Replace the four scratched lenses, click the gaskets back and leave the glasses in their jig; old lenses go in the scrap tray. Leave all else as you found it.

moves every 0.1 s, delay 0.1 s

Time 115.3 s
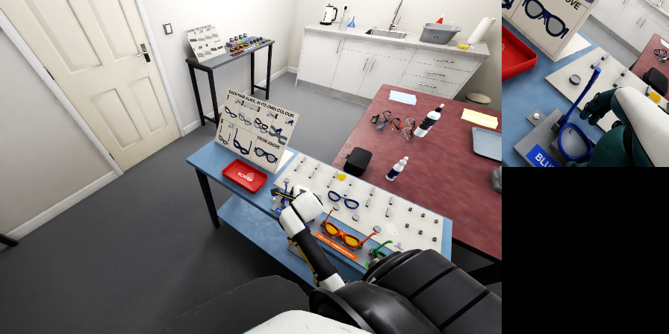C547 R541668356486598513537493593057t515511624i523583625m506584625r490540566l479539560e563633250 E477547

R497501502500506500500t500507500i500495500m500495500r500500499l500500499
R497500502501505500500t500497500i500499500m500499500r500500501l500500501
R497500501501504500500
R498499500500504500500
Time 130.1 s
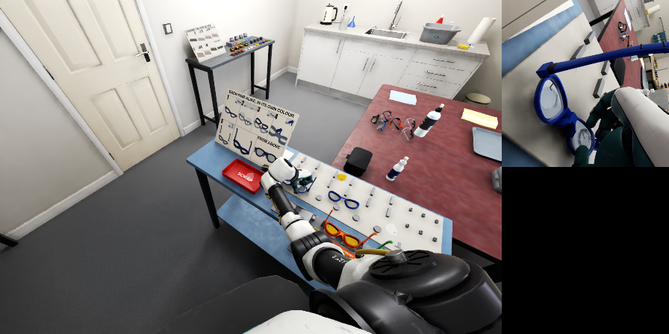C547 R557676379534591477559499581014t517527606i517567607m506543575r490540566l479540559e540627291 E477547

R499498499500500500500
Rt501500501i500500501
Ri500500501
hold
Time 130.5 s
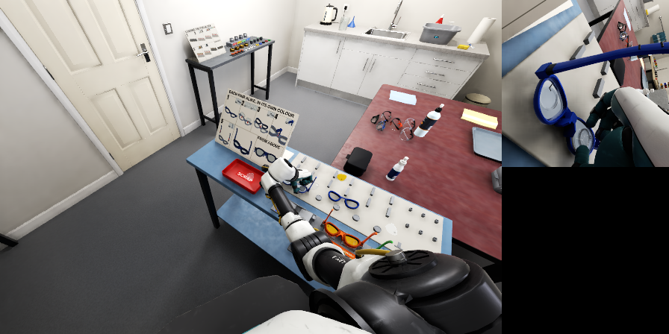C547 R557676379534591477559498581014t517527606i517567607m506543575r490540566l479540559e540627291 E477547

hold
hold
R499498498
R500497498
R502498497
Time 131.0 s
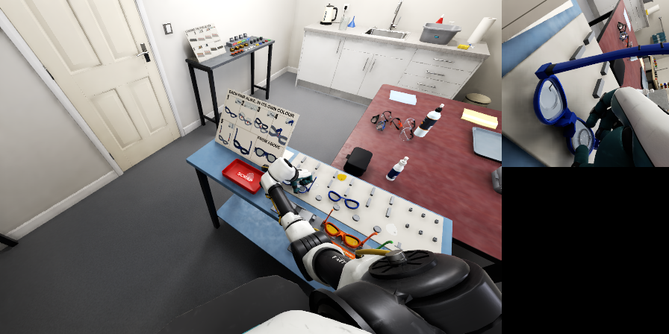C547 R557676379534591477559498581013t517527607i517567608m506543575r490540566l479540559e540627291 E477547

R504498495501499499500t499494500i499506500
Rt499492500i499508499
hold
hold
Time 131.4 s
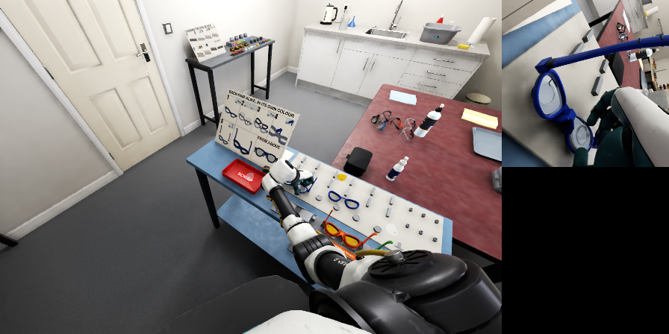C547 R558676377534591478558498581021t517522607i517572608m506544575r490540566l479540559e541628289 E477547

hold
R500500499
R500501499
hold
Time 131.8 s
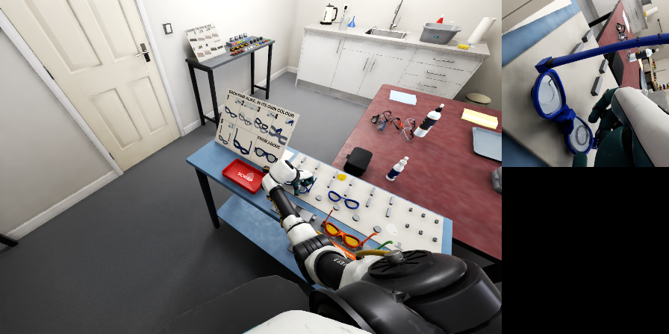C547 R558676378535591478558497581025t517519607i516575607m506544575r490540566l479540559e541628289 E477547

hold
hold
Rt500505500i500495501
hold
R499498499i500495500
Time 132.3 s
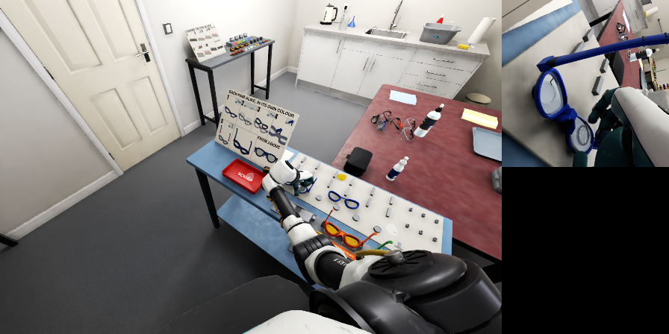C547 R558676378535591478558497581022t516521607i516573608m506544575r490540566l479540559e541628289 E477547

Ri500500499
Ri500500499
Rt501502500
Rt500499500i500498500m500500499
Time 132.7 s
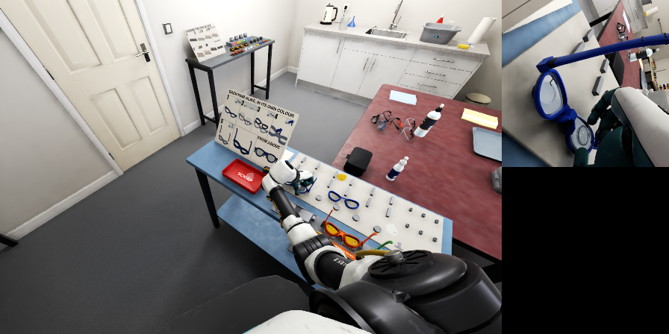C547 R558676378534591478558497581018t517524607i517572608m506544575r490540566l479540559e541628289 E477547

Rt500501499i501495499m500500497r500500498l500500499
Rt500499500i500499500m500500499r500500499l500499500
Rt500503499i500498499m500500499r500500499l500500499
Rt500505499i500498499m500500497r500500497l500500497
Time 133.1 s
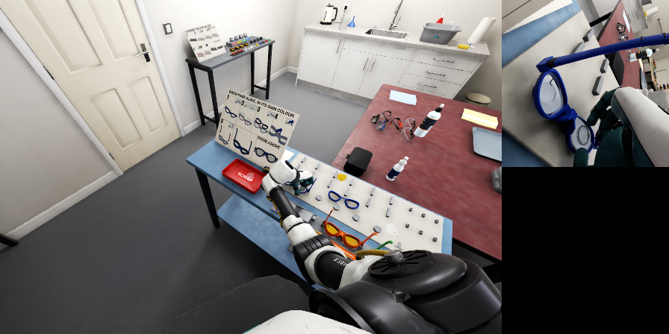C547 R558676378534591478558497581018t517524607i517570607m506544573r490540565l479539559e541628289 E477547

Ri500497499
Rm500500497r500500497
R499499499t501504499m500500497r500500497l501501498
Ri501496499m500500497l501501498
Rm500500497r500500497l500501498
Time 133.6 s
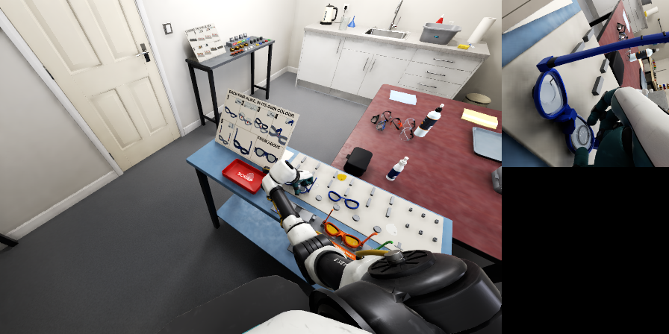C547 R558676378535591478558497581018t517525607i517571608m506544569r490540561l479540555e541628289 E477547

hold
Rm500501498r500501498l500501498
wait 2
R500498499r499501499
R501495498
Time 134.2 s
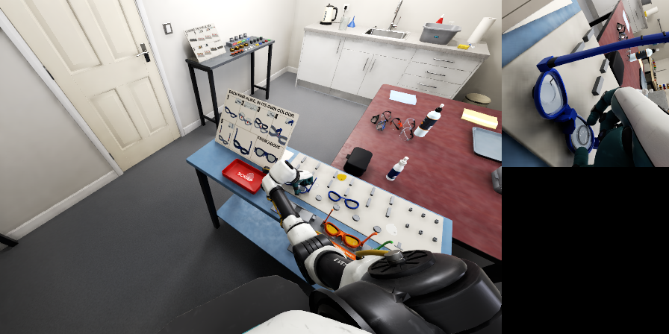C547 R558676378534591478558497581018t517525607i517571608m506545565r490541558l479541552e541628289 E477547

R501491498
R501486498
R499484499500499500500
R496483500500497500500
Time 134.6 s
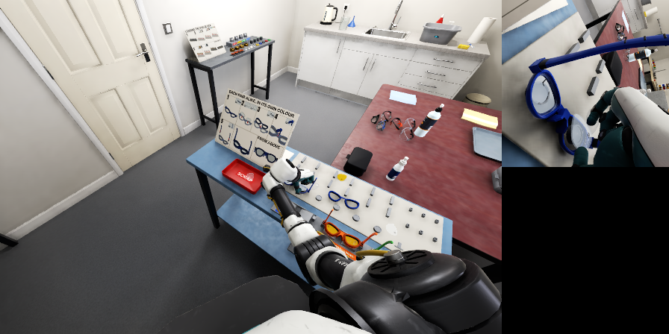C547 R558673377534591478558497581018t517525607i517571608m506545565r490542557l479541552e542628288 E477547

R493486497500494500500
R490489491500491500500
R485492482500487499500
R479492477500483499500
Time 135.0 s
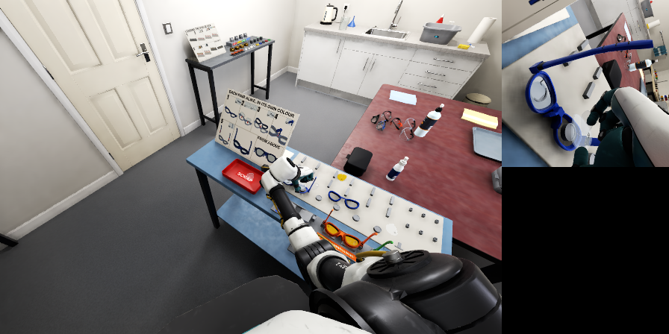C547 R556668375536591482550498586018t517525607i517571608m506545565r490542557l479541552e542629286 E477547

R474493479500481500500
R471495487500481501500
R469498499500480500500
R467500508500480500500
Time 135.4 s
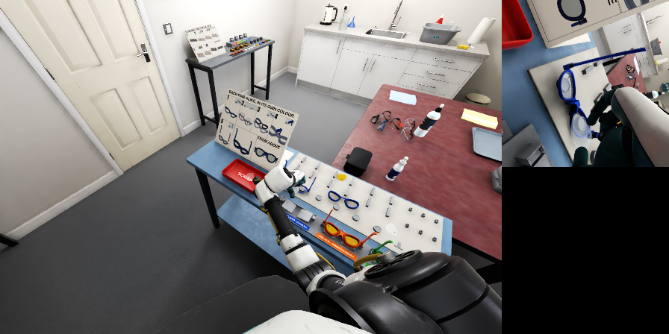C547 R547666370540591490529497596018t517525607i517571608m506545565r490542557l479541552e540634275 E477547

R466500514500480500500
R465500516501480500500
R465501515501480500500
R465500515500480501500
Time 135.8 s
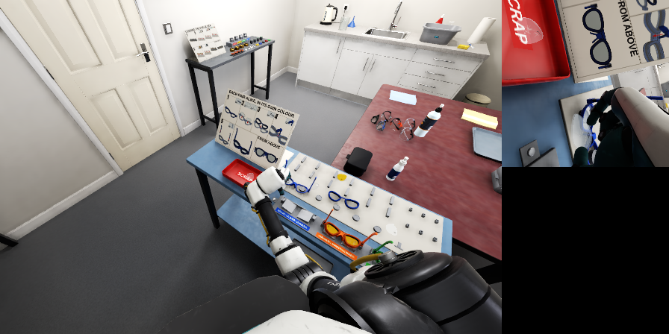C547 R532667375541591503498497600018t517525607i517571608m506545565r490542557l479541552e534634273 E477547

R465500515500480501500
R465500515500480501500
R466501514501480500500
R466500515501479500500
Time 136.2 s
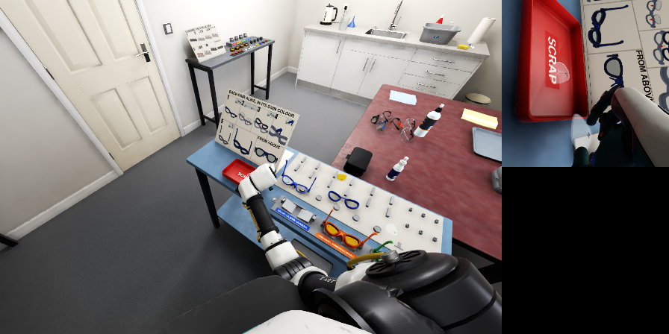C547 R520668381539591513474498597018t517525607i517571608m506545565r490542557l479541552e528632276 E477547

R466500515500479501500
R466500515500480501500
R468500514500481500500
R470500513501482500500
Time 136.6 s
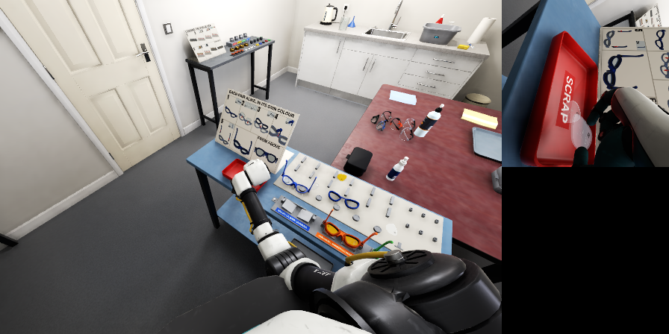C547 R504669389533591524445497583018t517525607i517571608m506545565r490542557l479541552e523630281 E477547

R476499510501486501500
R483499507500490501500
R491498503500495501500
hold
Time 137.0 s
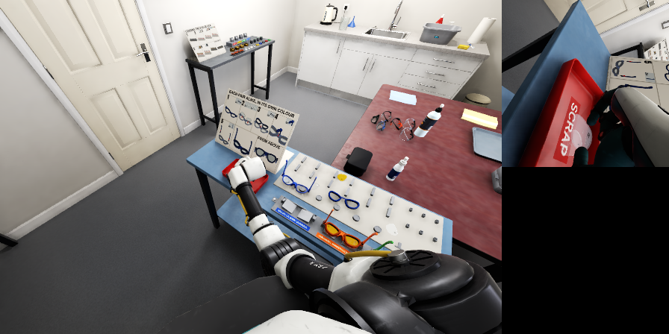C547 R495669393528591530431497572018t517525607i517571608m506545565r490542557l479541552e520627286 E477547

hold
hold
hold
R501507498
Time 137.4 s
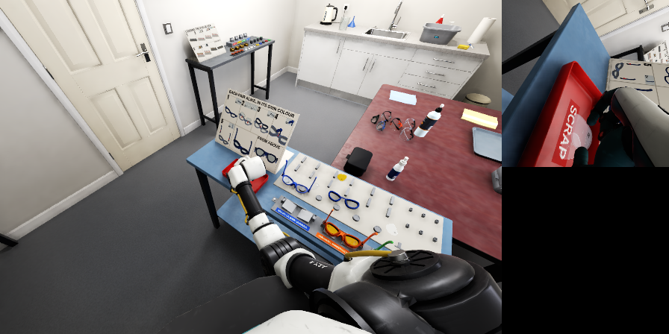C547 R495669393527591530431497572018t517525607i517571608m506545565r490542557l479541552e520626286 E477547

R502516498500499499500
R503520498
R501516499
R500509499
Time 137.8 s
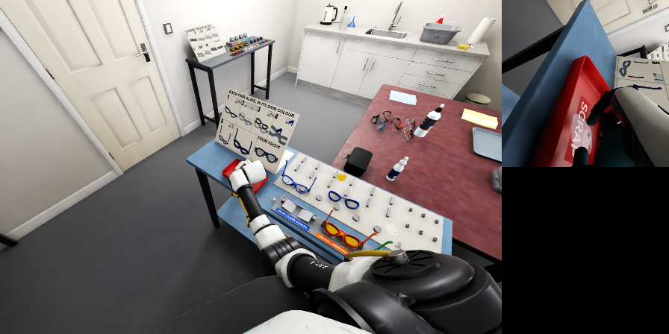C547 R496675393527591530430497571018t517525607i517571608m506545565r490542557l479541552e521627286 E477547

hold
hold
hold
R500499499
R500501499
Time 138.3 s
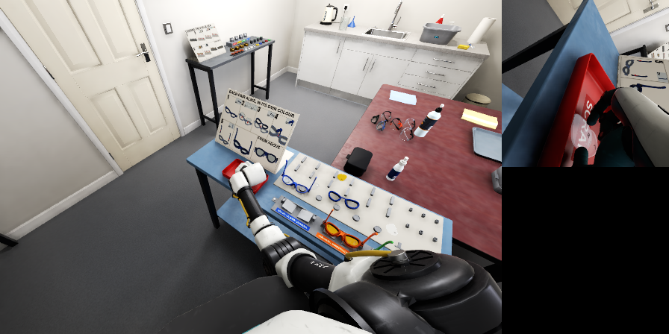C547 R496677393527591530430497571018t517525607i517571608m506545565r490542557l479541552e521627286 E477547

R499502499
R499502499
R499501499
hold
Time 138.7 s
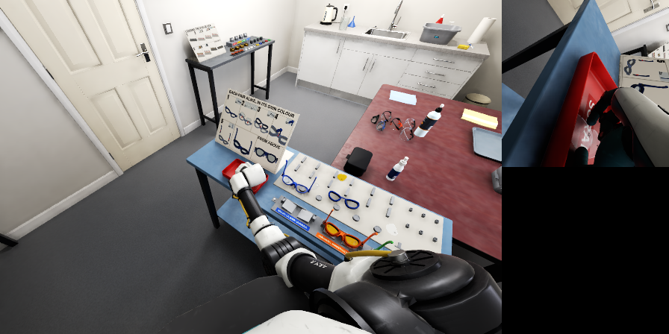C547 R496679393527591530430497571018t517525607i517571608m506545565r490542557l479541552e521627286 E477547

hold
R500500499t500502499i500498499
Rt501500500i500499500
Rt500498500i500502500
Rt500495500i500505500
